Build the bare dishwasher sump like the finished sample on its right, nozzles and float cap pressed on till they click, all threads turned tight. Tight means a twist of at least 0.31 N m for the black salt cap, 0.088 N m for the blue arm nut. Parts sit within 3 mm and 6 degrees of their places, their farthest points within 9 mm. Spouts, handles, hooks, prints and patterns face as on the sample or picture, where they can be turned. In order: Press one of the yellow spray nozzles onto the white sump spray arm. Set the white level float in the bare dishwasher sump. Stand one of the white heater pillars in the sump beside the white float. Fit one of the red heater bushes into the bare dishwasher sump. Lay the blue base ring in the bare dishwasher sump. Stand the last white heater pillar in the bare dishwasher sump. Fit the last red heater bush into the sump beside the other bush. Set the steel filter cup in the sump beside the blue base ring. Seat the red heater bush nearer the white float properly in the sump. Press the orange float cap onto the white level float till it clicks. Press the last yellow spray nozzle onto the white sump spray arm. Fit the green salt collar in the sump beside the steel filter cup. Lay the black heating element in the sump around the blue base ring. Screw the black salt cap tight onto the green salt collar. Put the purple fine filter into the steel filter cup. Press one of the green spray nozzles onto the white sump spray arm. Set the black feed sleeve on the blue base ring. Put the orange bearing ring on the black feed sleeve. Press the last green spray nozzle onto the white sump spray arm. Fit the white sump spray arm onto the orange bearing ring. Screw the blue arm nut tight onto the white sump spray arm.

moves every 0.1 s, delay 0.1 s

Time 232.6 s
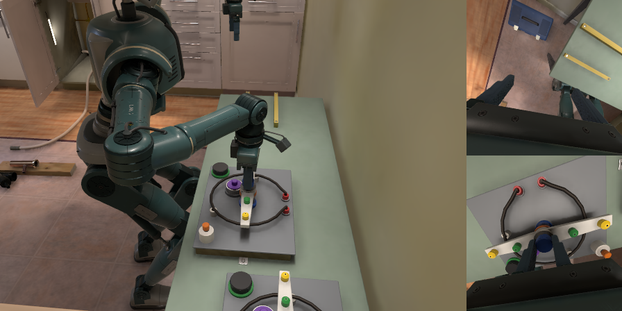C536 R509651437501600500474500403029e453593387 L499619633500600500515500401110e426564648

R500501500500558500500
R500501500500558500500
R500501501500558500500
R500500501500558500500
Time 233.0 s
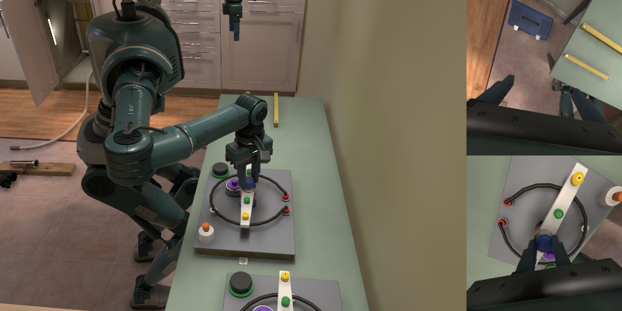C536 R508651437501600500411501454029e453593387 L499619633500600500515500401110e426564648

R500500501500558500500
R500501501500558500500
R500501501500558500500e502503500
R500501501500558500500
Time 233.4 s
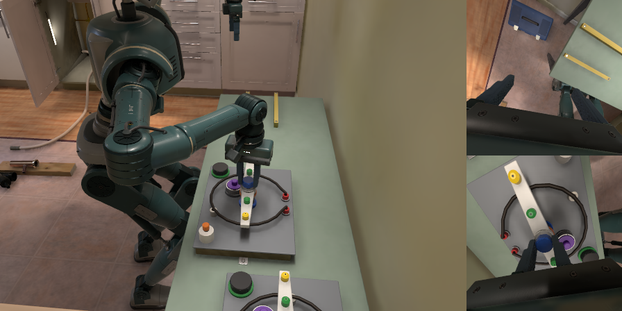C536 R508651437501600500406501535029e453593387 L499619633500600500515500401110e426564648

R500501501500558500500
R500501501500558500500
R500501501500558500500
R501500500500558500500
